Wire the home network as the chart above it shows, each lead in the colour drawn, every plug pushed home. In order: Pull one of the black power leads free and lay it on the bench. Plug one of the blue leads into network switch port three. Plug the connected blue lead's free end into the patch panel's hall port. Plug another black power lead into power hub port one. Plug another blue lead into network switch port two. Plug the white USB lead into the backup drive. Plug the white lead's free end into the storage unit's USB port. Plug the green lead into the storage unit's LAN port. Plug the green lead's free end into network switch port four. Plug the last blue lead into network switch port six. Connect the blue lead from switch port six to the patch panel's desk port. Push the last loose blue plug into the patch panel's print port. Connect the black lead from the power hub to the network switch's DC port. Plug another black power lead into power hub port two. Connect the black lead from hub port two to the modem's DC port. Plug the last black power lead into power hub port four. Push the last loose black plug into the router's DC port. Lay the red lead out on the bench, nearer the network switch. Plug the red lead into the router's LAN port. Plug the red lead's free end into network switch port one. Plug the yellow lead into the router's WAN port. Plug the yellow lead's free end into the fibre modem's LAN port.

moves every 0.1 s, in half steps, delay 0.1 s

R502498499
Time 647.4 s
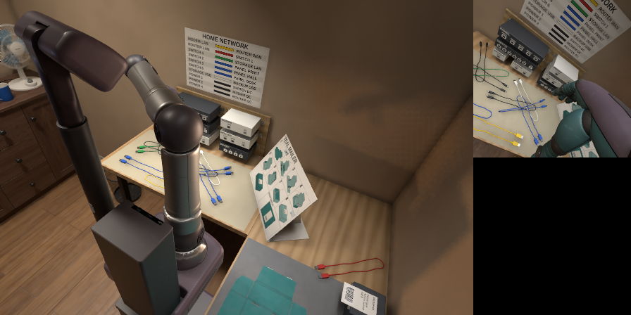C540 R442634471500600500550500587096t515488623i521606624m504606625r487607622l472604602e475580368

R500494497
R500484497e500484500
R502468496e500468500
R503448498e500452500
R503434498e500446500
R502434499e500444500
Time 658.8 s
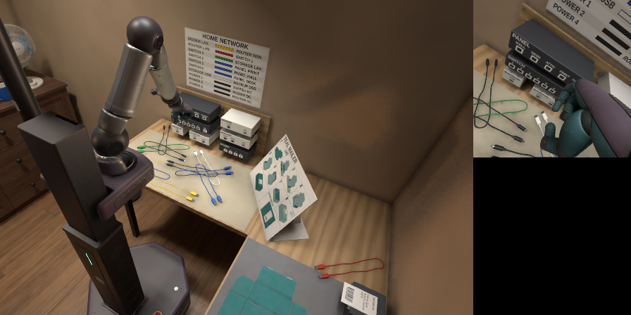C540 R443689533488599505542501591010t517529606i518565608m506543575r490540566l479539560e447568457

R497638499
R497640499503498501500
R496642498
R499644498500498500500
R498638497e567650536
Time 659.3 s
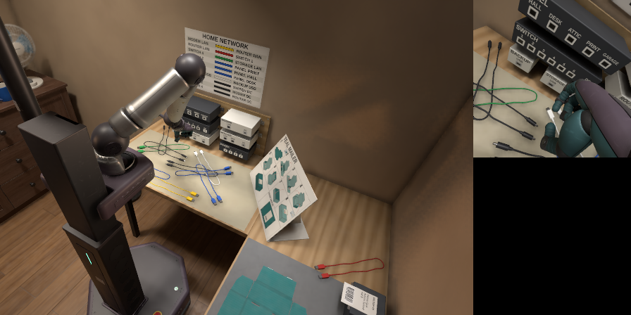C540 R443718534487599506541500591010t517529606i518565608m506543575r490540566l479539560e472597467

R498624497
R498596497
R499558496
hold
hold
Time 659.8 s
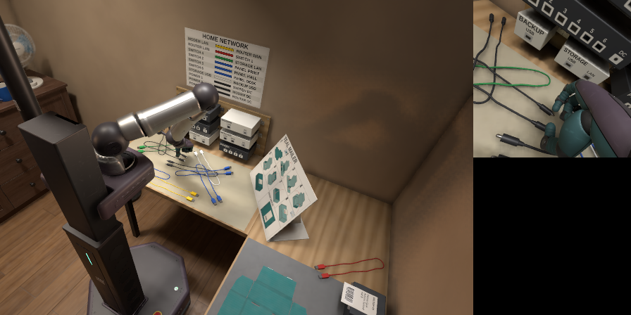C540 R442739534487599505540500591010t517529606i518565608m506543575r490540566l479539560e479617471

hold
hold
R513508494
R524518488
R535528483
R534532482
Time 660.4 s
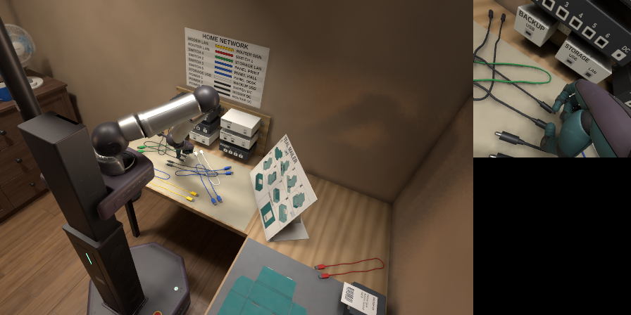C540 R444741533487599506541500591010t517529606i518565608m506543575r490540566l479539560e481619469

R526538485
R515540490
R494536499
R477526509e500534514
R464514515e493524525
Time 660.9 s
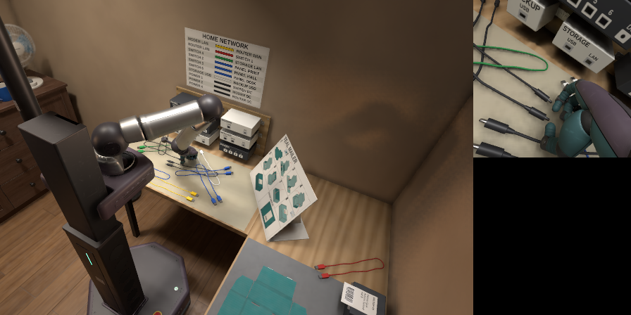C540 R448748531487599506541500591010t517529606i518565608m506543575r490540566l479539560e483626468

R463504516
R471500511
hold
hold
Rt501500501
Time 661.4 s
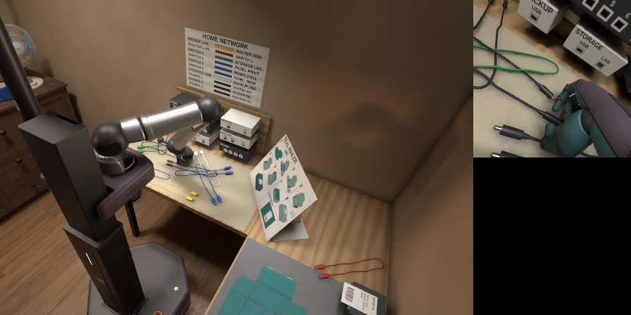C540 R443750533487599506541500591010t517529606i518565608m506543575r490540566l479539560e481628471

hold
hold
R500502500
R500504500
R499508498
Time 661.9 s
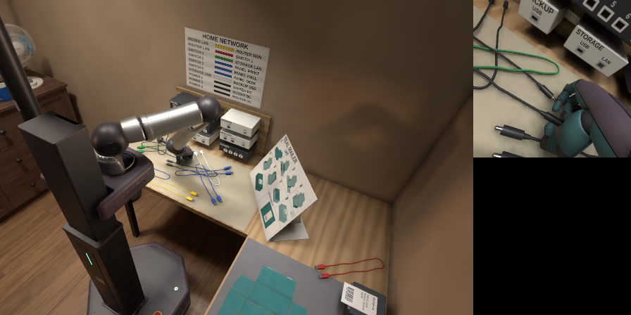C540 R442750534487599506541500591010t518529607i518565608m506543575r490540566l479539560e481628471

R499508498
hold
hold
R500504500t500505501i500496501
R499500498
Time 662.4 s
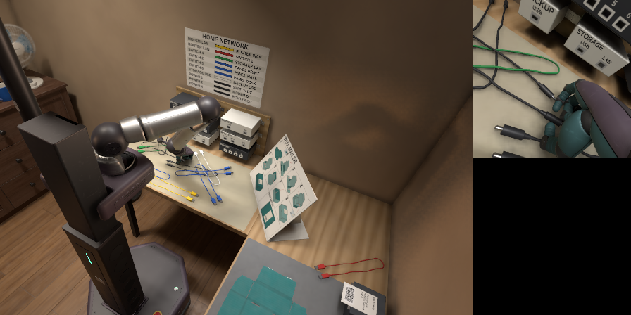C540 R442750534487599505541500591009t518530606i518564607m506543575r490540566l479539560e481628471

Ri501495500
R499500498i501495500
Rt500502500i501495500
Ri500495500
Rt500499499i500499499
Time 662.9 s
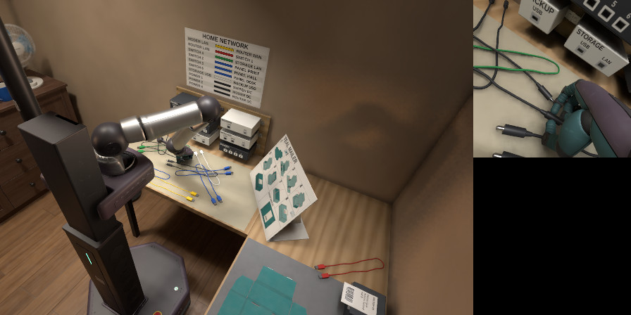C540 R442750534487599505541500591002t518534607i519558608m506543575r490540566l479539560e481628471

Rt500502498i500496498m500500498r500500499l500500499
Rt501506497i501494497m500500497r500500497l500500497
Rm500500497
Ri501494498m500500497r500500497l501500497
Ri501494497m500500497r500500497l501501497
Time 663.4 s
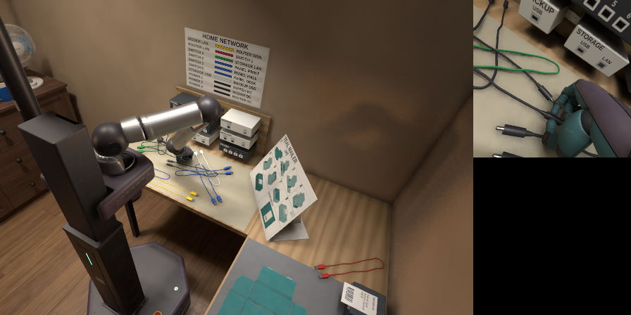C540 R442750534487599506541500591000t518534606i519556608m506543571r490540563l479539557e481628471

Rt500506497m500500497
R499500498i501494497m500500497r500500497l500500498
Rm500500497l500500498
Rm500500497r499500497l500500498
R499490498t501509496i502491495r499501498l500501499
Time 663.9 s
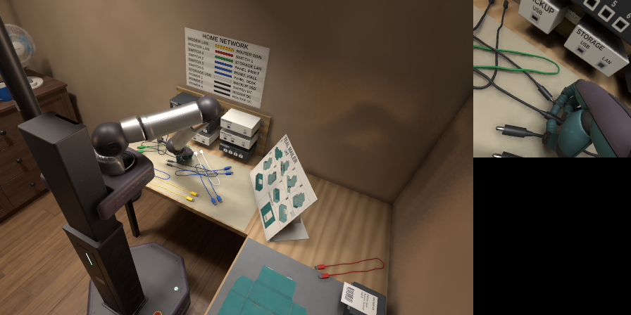C540 R442750534487599506541500591000t517535606i519556608m506543566r490540558l479540553e481628471

R499464498t502515493i503486492m500501498l500501499
R494430502t502517491i503484490l500501499
R482400505m500501498r500501499l500501499
R467382508e460384506
R451376510m500501499r500501499e450380505
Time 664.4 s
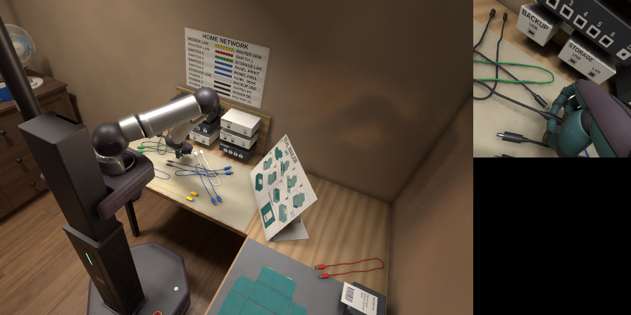C540 R440737534487599506541500591000t517536606i519555608m506545563r490542557l478541551e478614472

R438376512r500501499
R431380513
R427380514
R427380514
R429380513e400382486
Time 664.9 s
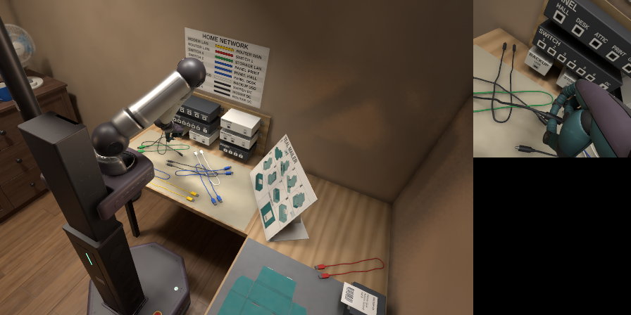C540 R427712537487599506541500591000t517536606i519555608m506545563r490542556l478542551e463589473

R433378512e395384468
R441374509e388386451
R451370507
R459366504
R468366503e378408405
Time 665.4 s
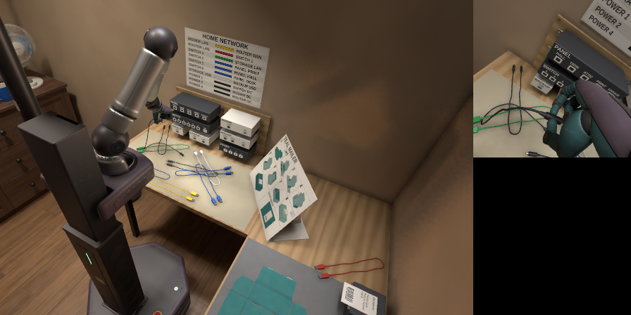C540 R416687540488599505541500591000t517536606i519555608m506545563r490542556l478542551e439566463

R475364503e412432398
R480364502e444454395
R483364500e461466398
R487366495e462474403
R490368492e459480409
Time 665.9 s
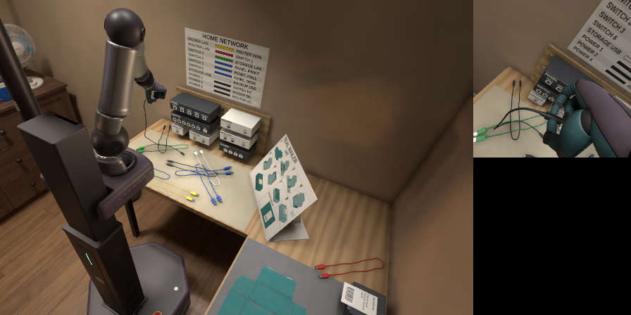C540 R411659541488599506541499591000t517536606i519555608m506545563r490542556l478542551e425555442

R496378491e464486420
R499390491e493496434
R504392492e534506447
R510382490e565516450
R515368490e575520453
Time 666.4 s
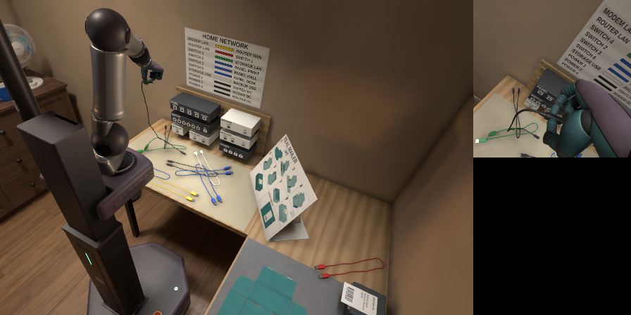C540 R411636540488599506541500591000t517536606i519555608m506545563r490542556l478542551e425554428

R518360487e566522462
R516360489e553520471
R516362489e538514481
R515368490e526510492
R513382491e528510502
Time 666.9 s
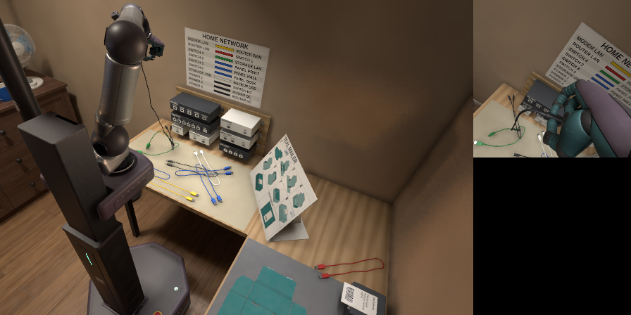C540 R415608538487599506541500591000t517536606i519555608m506545563r490542556l478542551e435558422

R510408490e531512510
R507444493
hold
hold
hold
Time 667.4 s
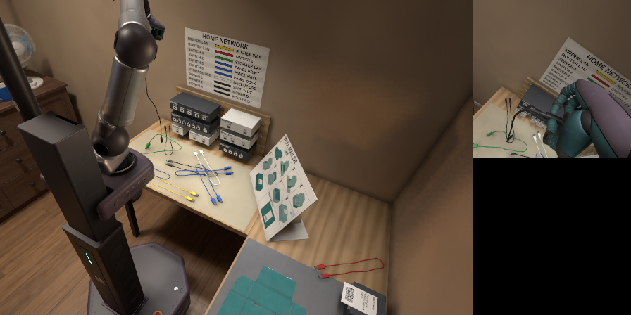C540 R416596537487599506541500591000t517536606i519555608m506545563r490542556l478542551e440559423

hold
hold
hold
hold
hold
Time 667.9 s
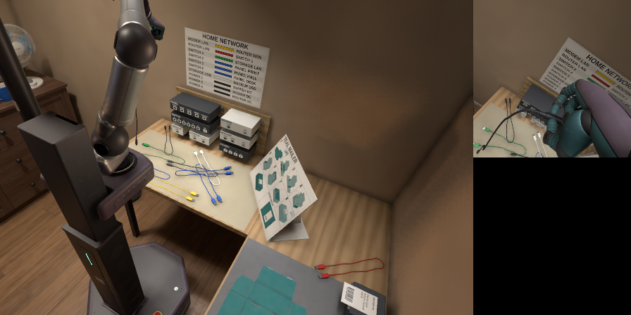C540 R416596537487599506541500591000t517536606i519555608m506545563r490542556l478542551e440559424

hold
hold
hold
hold
hold
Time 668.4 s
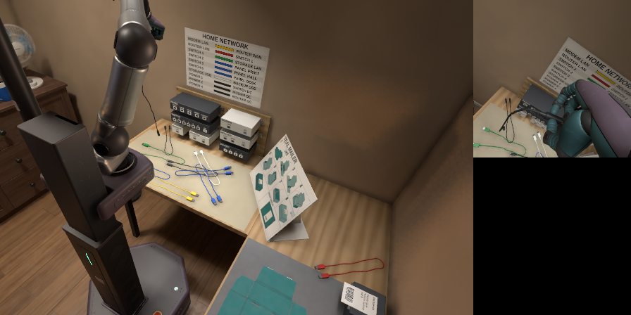C540 R416596537487599506541500591000t517536606i519555608m506545563r490542556l478542551e439559424

hold
hold
hold
hold
hold
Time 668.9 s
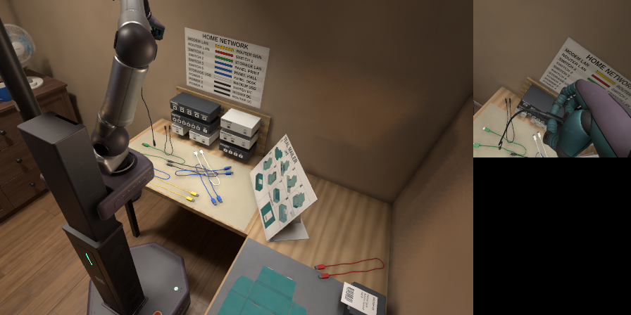C540 R416596537487599506541500591000t517536606i519555608m506545563r490542556l478542551e439559424

hold
hold
hold
hold
hold
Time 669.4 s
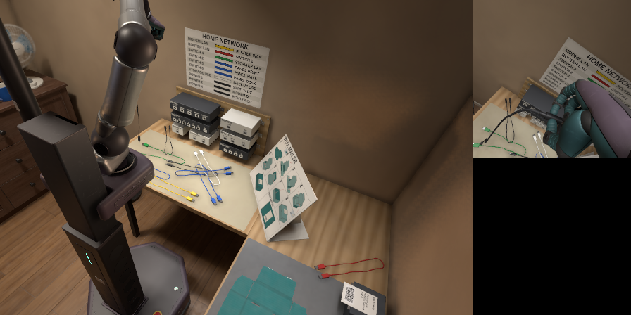C540 R416596537487599506541500591000t517536606i519555608m506545563r490542556l478542551e440559424

hold
hold
hold
hold
hold
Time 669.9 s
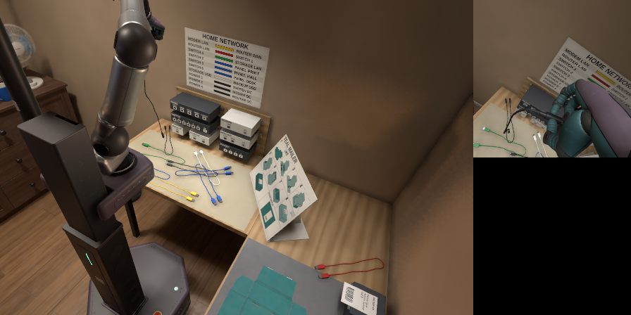C540 R416596537487599506541500591000t517536606i519555608m506545563r490542556l478542551e439559424

hold
hold
hold
hold
hold
